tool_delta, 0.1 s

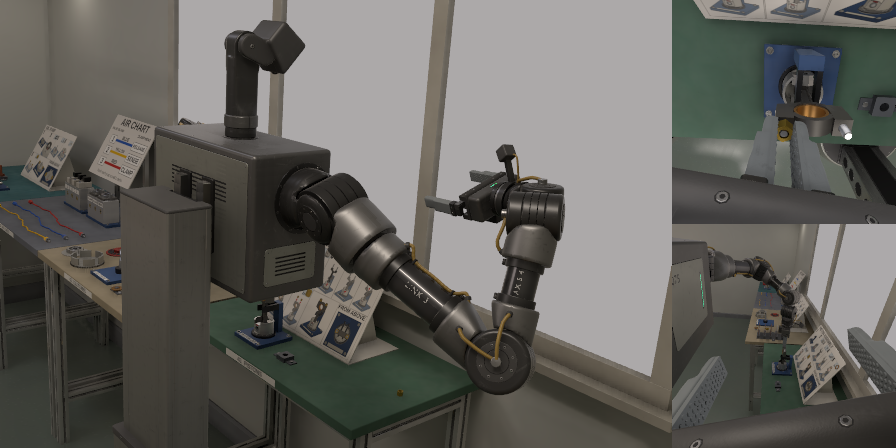R 242 302 1403, -57 7 82, 76 -33 56, 110. L -174 748 2078, 0 100 -1, 49 0 -87, 13. Base. Camera 920, 2 26 96, 100 -6 0

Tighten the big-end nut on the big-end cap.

R500500500 L500500500500500558487 B500500500
